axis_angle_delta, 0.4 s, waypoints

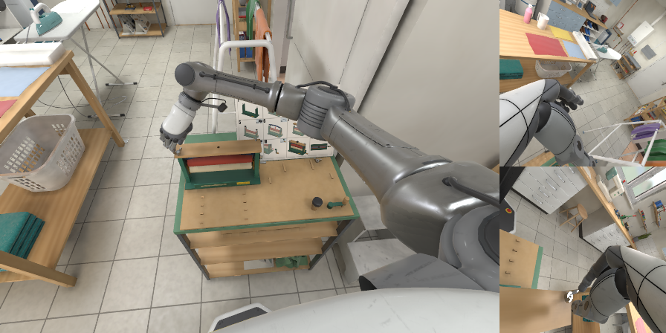R 678 57 228, 27 26 -92, -71 70 -1, 8, tips 16 34 134, 16 68 136, 7 47 80, -11 44 71. L 590 239 644, 61 -69 -39, -58 -72 37, 104, tips 9 10 133, 25 -112 135, 6 -113 135, -11 -113 131. Base. Head -17 52. Camera 128 -21 755, 59 -18 -79, -29 -96 0

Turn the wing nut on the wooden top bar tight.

right position: 0.0 0.3 -1.6; rotation: 0.20 -0.12 0.97 20.4; gripper: 0.7; thumb: 0.0 0.0 0.0; index: 0.0 0.0 0.0; middle: 0.0 0.0 0.0; ring: 0.0 -0.1 -0.1
left position: 0.1 0.1 0.0; rotation: 0.26 -0.60 -0.76 0.1
